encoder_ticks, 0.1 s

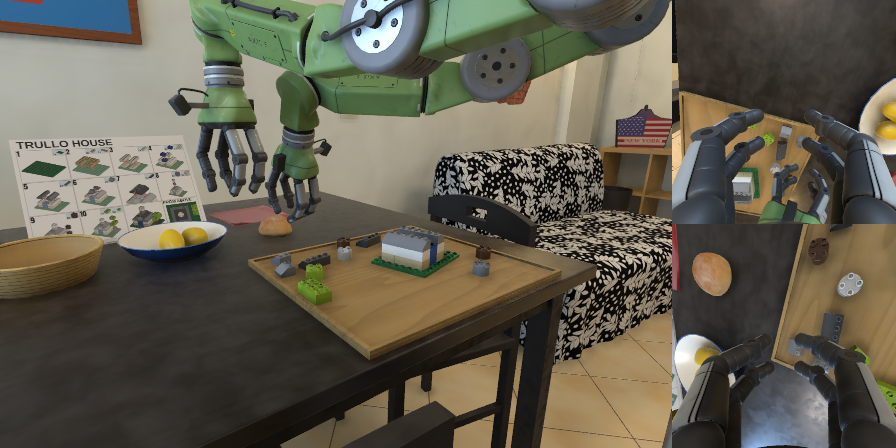R joints -44 34 20 40 134 96 1, 571 180 124, 36 -5 -93, -90 -27 -33, 24, tips 18 -20 147, 18 20 146, -18 20 146, -18 -20 146. L joints 18 -18 85 41 127 138 -56, 480 332 205, 0 0 -100, 96 26 0, 45, tips 19 30 147, 18 -30 147, -18 -31 147, -18 30 147. Torso joints 743. Base. Camera -137 540 303, 80 -54 -26, -56 -83 -1
1545,2430,2277,2498,3574,3141,2060,24,18,-20,147,18,20,146,-18,20,146,-18,-20,146,2257,1848,3016,2509,3495,3620,1413,45,19,30,147,18,-30,147,-18,-31,147,-18,30,147,743,0,0,2048

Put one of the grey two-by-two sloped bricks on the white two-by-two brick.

1545,2431,2277,2501,3572,3145,2058,24,18,-20,146,18,20,147,-18,20,147,-18,-20,147,2257,1847,3022,2504,3495,3620,1413,44,19,30,147,18,-30,147,-18,-31,147,-18,31,147,742,0,0,2048
